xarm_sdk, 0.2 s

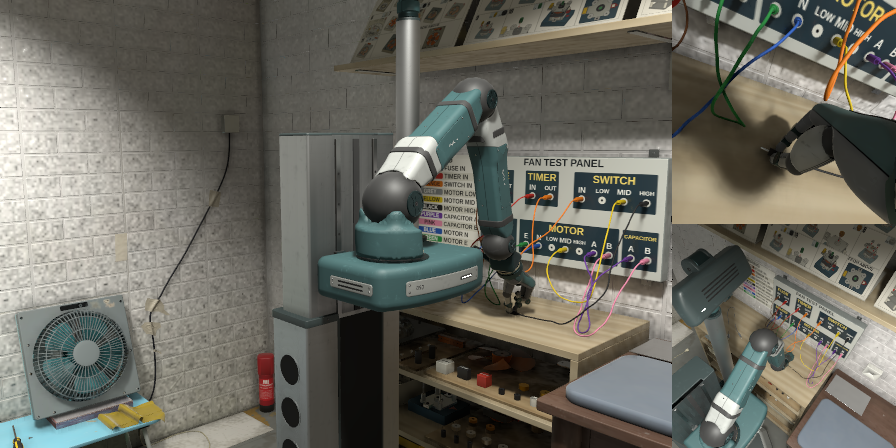R -12 533 17, -30 10 -95, 32 95 0, 0, tips 16 38 124, 16 57 125, 6 44 68. Base. Camera 850 -830 457, -75 65 -14, 66 75 -1
arm.set_servo_cartesian([-12.4, 533.0, 17.3, 179.9, -18.7, 161.7])
arm.set_gripper_position(0)
arm.move_thumb(15.6, 38.1, 124.1)
arm.move_index(16.2, 56.8, 125.0)
arm.move_middle(6.4, 43.8, 67.5)
base.move(0.0, 0.0, 0.0)

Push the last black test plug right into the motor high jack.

arm.set_servo_cartesian([-5.2, 532.2, 14.4, 179.7, -21.8, 157.8])
arm.move_thumb(15.8, 43.5, 122.8)
arm.move_index(17.0, 51.6, 123.5)
arm.move_middle(6.3, 43.7, 67.3)
